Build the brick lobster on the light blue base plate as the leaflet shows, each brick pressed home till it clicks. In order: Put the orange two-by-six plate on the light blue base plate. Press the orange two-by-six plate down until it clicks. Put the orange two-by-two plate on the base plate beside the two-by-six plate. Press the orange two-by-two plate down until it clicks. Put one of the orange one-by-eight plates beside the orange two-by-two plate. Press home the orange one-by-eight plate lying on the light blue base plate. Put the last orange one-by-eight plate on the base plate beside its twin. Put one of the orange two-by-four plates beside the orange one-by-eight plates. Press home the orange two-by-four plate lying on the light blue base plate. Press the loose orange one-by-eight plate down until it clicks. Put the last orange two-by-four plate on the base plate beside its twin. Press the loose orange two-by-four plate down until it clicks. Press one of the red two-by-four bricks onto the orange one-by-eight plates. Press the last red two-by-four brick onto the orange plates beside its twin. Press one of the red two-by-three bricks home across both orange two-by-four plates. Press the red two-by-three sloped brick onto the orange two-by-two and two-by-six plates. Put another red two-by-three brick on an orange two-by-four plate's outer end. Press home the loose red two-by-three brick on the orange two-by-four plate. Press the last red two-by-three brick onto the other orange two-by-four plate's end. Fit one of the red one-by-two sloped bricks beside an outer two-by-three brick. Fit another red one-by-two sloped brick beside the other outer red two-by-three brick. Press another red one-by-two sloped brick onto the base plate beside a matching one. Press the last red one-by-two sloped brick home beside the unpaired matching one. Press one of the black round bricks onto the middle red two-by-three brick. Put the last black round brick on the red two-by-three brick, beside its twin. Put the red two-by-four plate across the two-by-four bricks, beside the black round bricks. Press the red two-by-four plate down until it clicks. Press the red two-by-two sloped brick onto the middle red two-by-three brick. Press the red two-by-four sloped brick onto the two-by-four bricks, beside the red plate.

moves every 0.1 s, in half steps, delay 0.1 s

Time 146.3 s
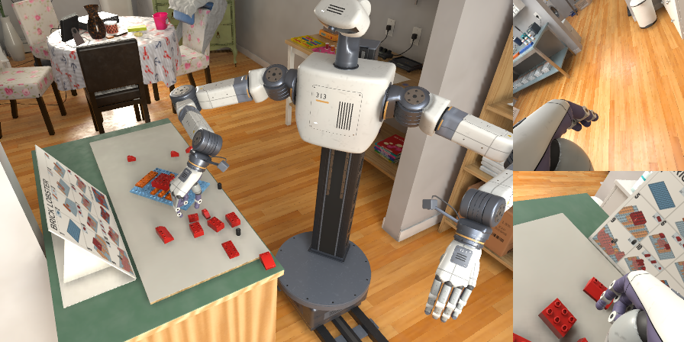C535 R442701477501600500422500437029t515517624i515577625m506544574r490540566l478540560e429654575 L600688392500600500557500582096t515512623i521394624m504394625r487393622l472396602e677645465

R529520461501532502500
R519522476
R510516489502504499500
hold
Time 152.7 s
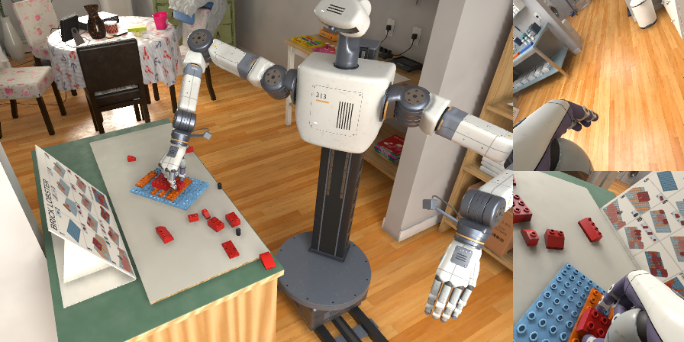C535 R424709523500600499460499408015t515526624i515567625m507545563r490543556l478542551e443617616 L600688392500600500557500582096t515512623i521394624m504394625r487393622l472396602e677645465

R500504500
hold
hold
R500508500t502521493i504479493
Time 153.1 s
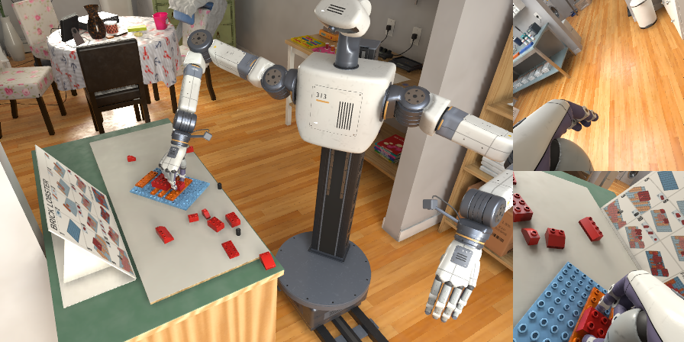C535 R424709523500600499460499408015t515526624i515567625m507545563r490543556l478542551e443618616 L600688392500600500557500582096t515512623i521394624m504394625r487393622l472396602e677645465

R500514500t502525491i504475491
R500518500i504475491
R500524500
R498526501t503525492
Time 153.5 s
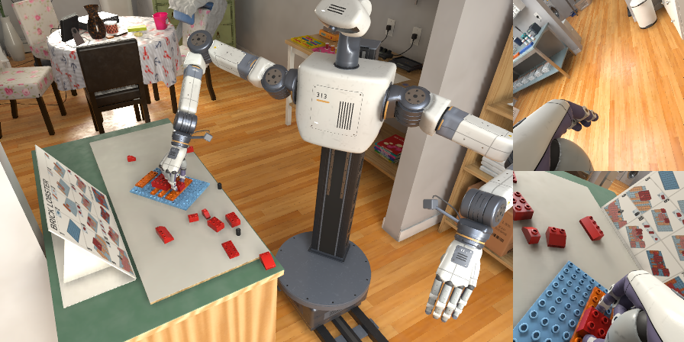C535 R424710523499600499460499408015t514526624i515567625m507545563r490543556l478542551e442618615 L600688392500600500557500582096t515512623i521394624m504394625r487393622l472396602e677645465

R498530501
R498530501503500497500
R498530501505500495500
R498530501
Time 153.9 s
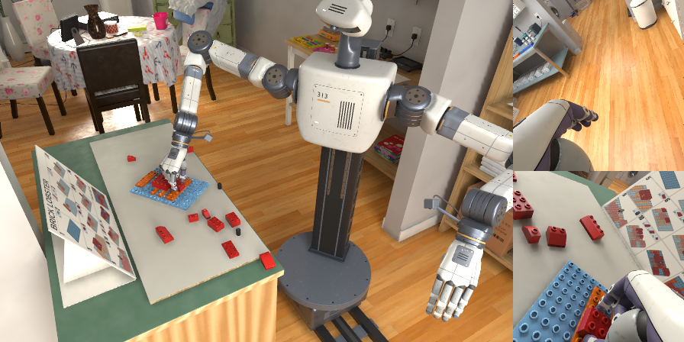C535 R424710523499600500460500408014t514527623i515567625m507545563r490543556l478542551e442619615 L601688392500600500557500582096t515512623i521394624m504394625r487393622l472396602e677645465

hold
hold
R498536501498500501500t504529490i505472489
R499540502494500502500t504530489i505471488
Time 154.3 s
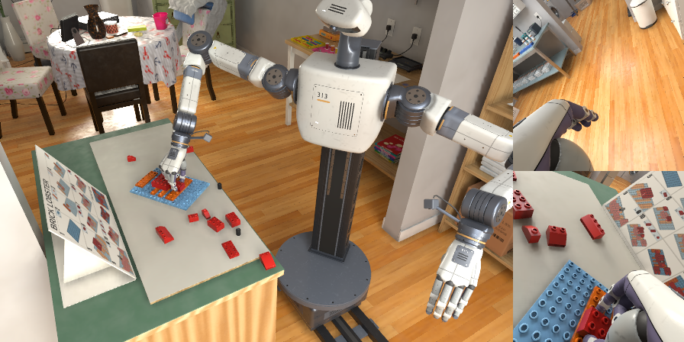C535 R424711523500600500459500409014t514526623i515567625m507545563r490543556l478542551e442619615 L601688392500600500557500582096t515512623i521394624m504394625r487393622l472396602e677645465

R499542502
R500542500495498497500i504470488
hold
hold
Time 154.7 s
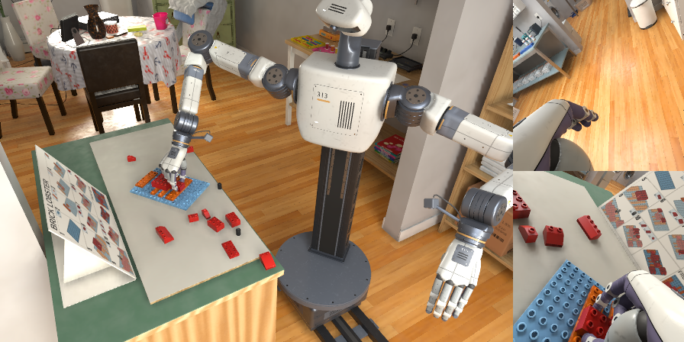C535 R424710524498600497459497409014t516527623i518567625m507545563r490543556l478542551e442619616 L601688392500600500557500582096t515512623i521394624m504394625r487393622l472396602e677645465

hold
hold
R498522499t503523493i503477492
R498504499t501508498i501492498
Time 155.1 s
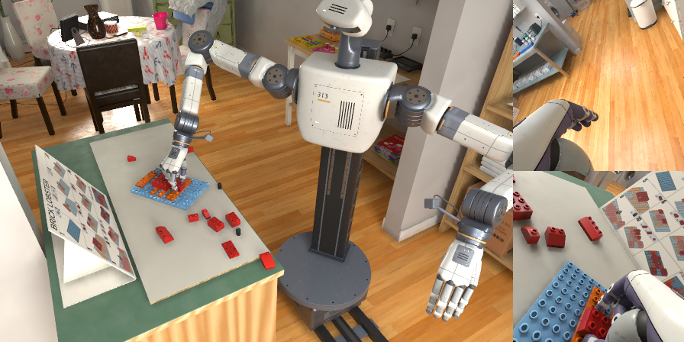C535 R424710523498600498459497409014t514527623i516567625m507545563r490543556l478542551e442619615 L601688392500600500557500582096t515512623i521394624m504394625r487393622l472396602e677645465

R498500499t500499500i500501500
R499496498t499497500i500503500
R502480499t499496500i500505500
R503464497500496500500t500492500i500508500m500499505r500498504l501498503
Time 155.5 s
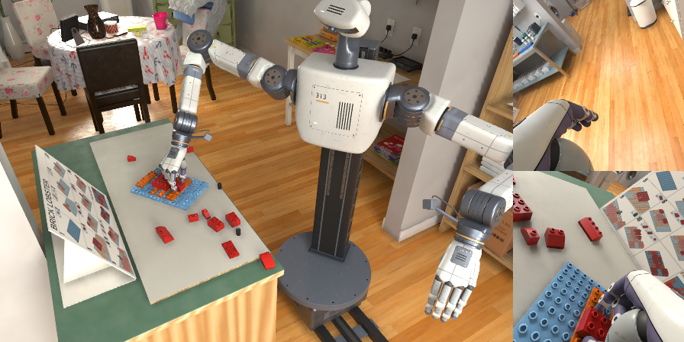C535 R424710523500600497460497409019t514524623i516569625m507545563r490543556l478542551e443618616 L600688392500600500557500582096t515512623i521394624m504394625r487393622l472396602e677645465

R516460481500482500500t501493501m500499506l500499503
R536466463500464500500t501496501m500500506r500498507l500499504
R555476444502444499500m499500506r500500504e479516475
R566486430502432499500i499500500m499499505r500500502
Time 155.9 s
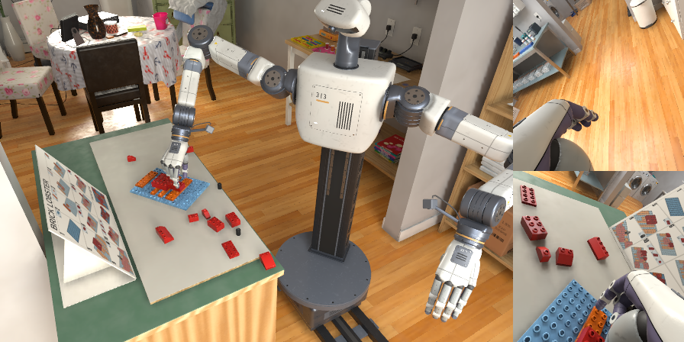C535 R429702518500600498477498403029t515516624i516577625m507544569r490541562l478541555e443614615 L600688392500600500557500582096t515512623i521394624m504394625r487393622l472396602e677645465

R572490423500426500500r500500502l500500502
R576492422500422500500m500500502
R578494421500422500500r500500502
R578496421500424500500r500500502l501500501
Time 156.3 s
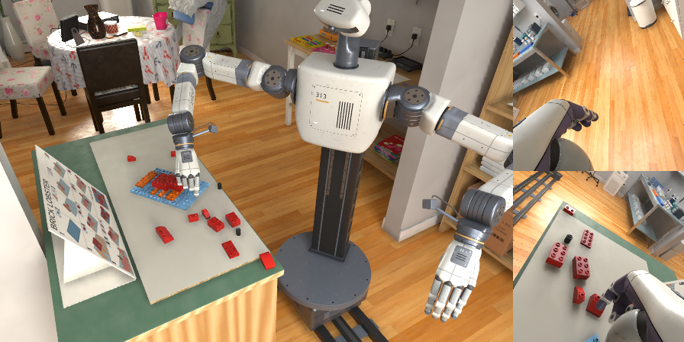C535 R445699502501600499531498405029t515517624i515577625m506543574r490541564l478540557e435628606 L600688392500600500557500582096t515512623i521394624m504394625r487393622l472396602e677645465

R578498419500424500500
R576500420500426500500
R580502419501424502500l500499501
R578504421501426502500e516568344
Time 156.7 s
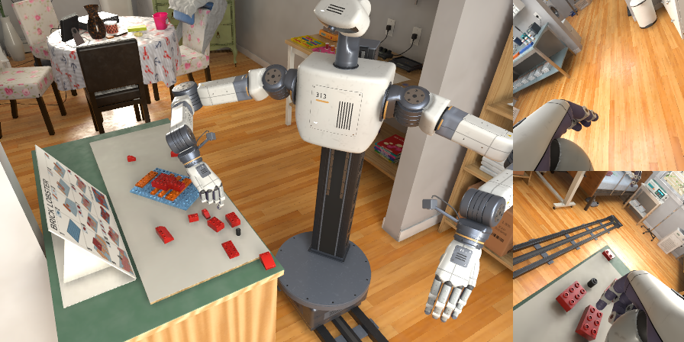C535 R463699482501600499581499441029t515517624i515577625m506544574r490541566l478540558e431658574 L600688392500600500557500582096t515512623i521394624m504394625r487393622l472396602e677645465

R583504417501424502500e529548337
R581504416501426502500e542530340
R584508413501426502500l501500501e558518337
R586510413501428502500
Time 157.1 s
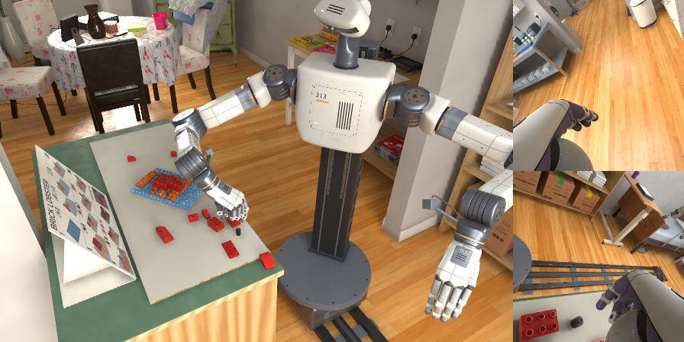C535 R478700466500600500599500486029t515517624i515577625m506544574r490541566l478539559e435665548 L600688392500600500557500582096t515512623i521394624m504394625r487393622l472396602e677645465

R583512417500434500500
R578516421500440500500
R567518434498454501500
R552520449498470501500
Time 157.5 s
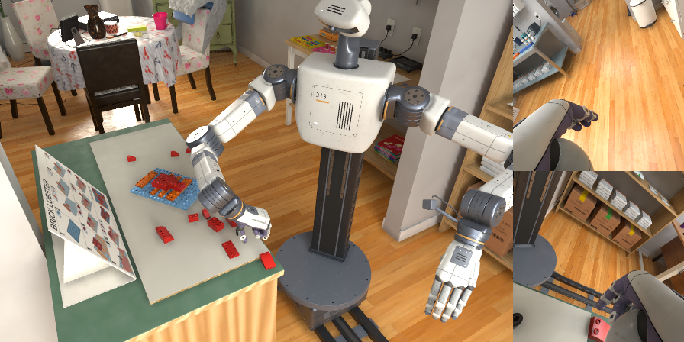C535 R495703449500600501594499533029t515517624i515577625m506544574r490541566l479539560e452665517 L600688391500600500557500582096t515512623i521394624m504394625r487393622l472396602e677645465

R532522466499486502500
R518520481
R508512492
R501506498
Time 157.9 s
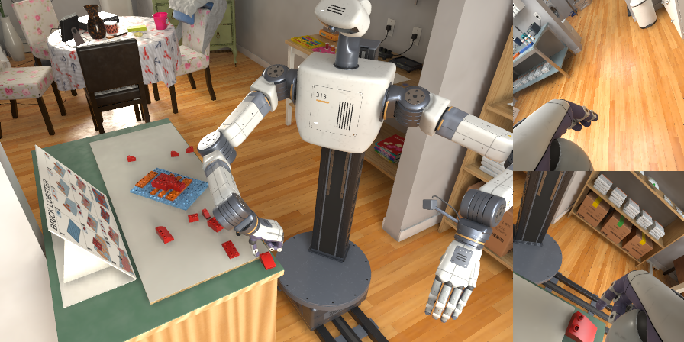C535 R501707442499600500591501542029t515517624i515577625m506544574r490541566l479539560e463664507 L600688392500600500557500582096t515512623i521394624m504394625r487393622l472396602e677645465

hold
hold
R501520502499500498500
R501540502
R501546502
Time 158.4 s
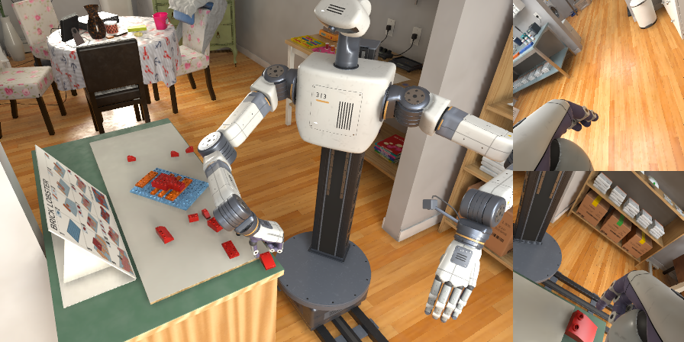C535 R501709442500600500591500541029t515517624i515577625m506544574r490541566l479539560e463665507 L600688392500600500557500582096t515512623i521394624m504394625r487393622l472396602e677645465

R502536499
R502520499
hold
R500500500
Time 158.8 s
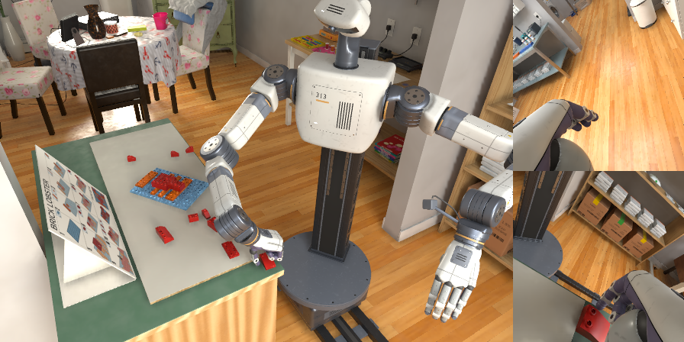C535 R502716443500600500591500542029t515517624i515577625m506544574r490541566l479539560e465668507 L600689391500600500557500582096t515512623i521394624m504394625r487393622l472396602e677645465

hold
R500496500
R500480500
R500462500e489480497
R500458500
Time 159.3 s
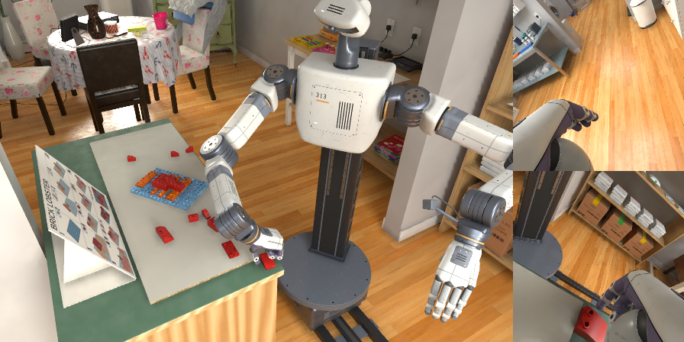C535 R502713443500600500591500542029t515517624i515577625m506544574r490541566l479539560e464668507 L600689391500600500557500582096t515512623i521394624m504394625r487393622l472396602e677645465

R500464500
R500480500
hold
hold
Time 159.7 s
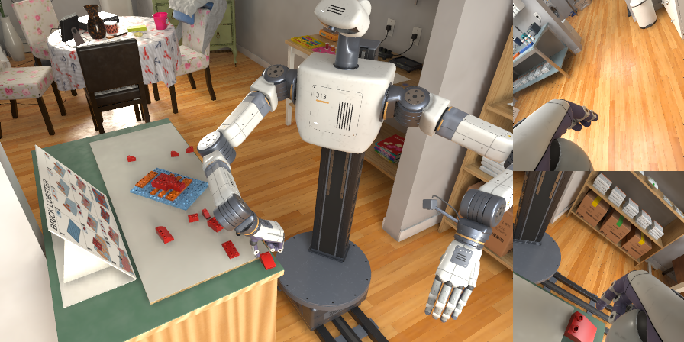C535 R502707443500600500591500542029t515517624i515577625m506544574r490541566l479539560e463664507 L600688392500600500557500582096t515512623i521394624m504394625r487393622l472396602e677645465

R500520500
R500538500
R500544500
R500536500
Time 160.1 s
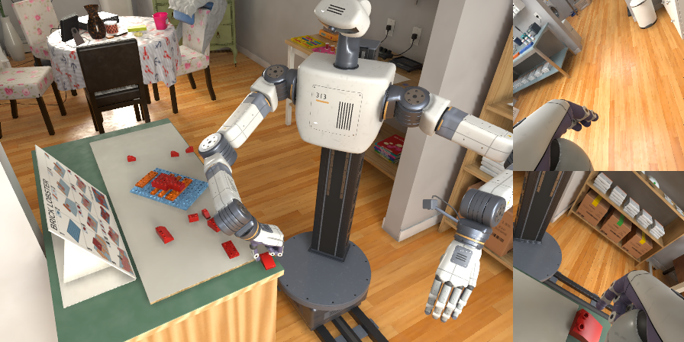C535 R502712443500600500591500542029t515517624i515577625m506544574r490541566l479539560e463666507 L600688392500600500557500582096t515512623i521394624m504394625r487393622l472396602e677645465

R500522500
hold
hold
hold
R500480500
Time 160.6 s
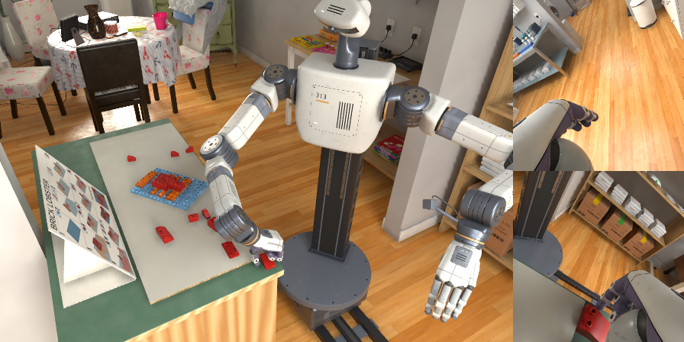C535 R502716443500600500591500542029t515517624i515577625m506544574r490541566l479539560e464668507 L600688392500600500557500582096t515512623i521394624m504394625r487393622l472396602e677645465

R500460500
R500456500
R500464500
R500478500
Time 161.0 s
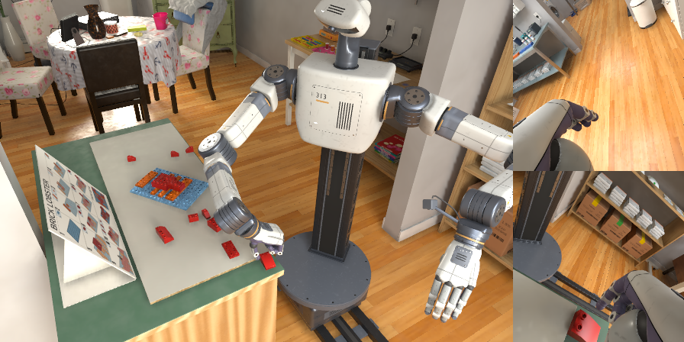C535 R502709443500600500591500542029t515517624i515577625m506544574r490541566l479539560e463666507 L600688392500600500557500582096t515512623i521394624m504394625r487393622l472396602e677645465

hold
hold
R500522500
R500540500
